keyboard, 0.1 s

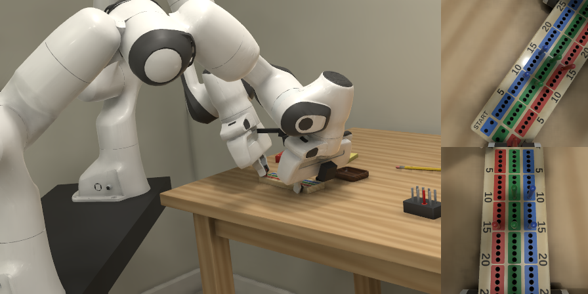R 155 485 1662, -25 90 35, 80 -1 60, 55. L 53 467 1770, 33 94 -11, -31 0 -95, 12. Camera 501, -3 22 98, 99 11 0

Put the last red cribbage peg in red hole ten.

R> x10 L> f1
